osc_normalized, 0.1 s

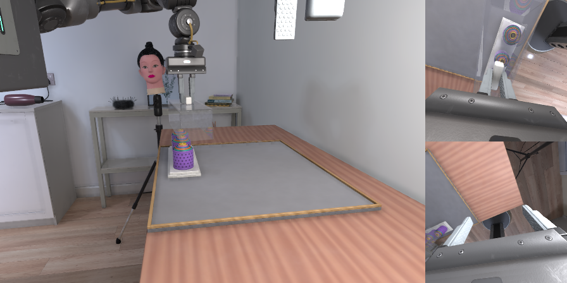R 574 -136 1134, 0 0 -100, 0 -100 0, 110. L 390 413 1005, 1 0 -100, -94 -33 -1, 17. Camera 517 -375 1094, -6 96 -27, 100 6 -1

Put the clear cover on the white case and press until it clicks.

[0.000, 0.000, 0.000, 0.000, 0.000, 0.000, -1.00, -0.033, -0.007, -0.020, -0.003, 0.004, -0.044, 0.82]
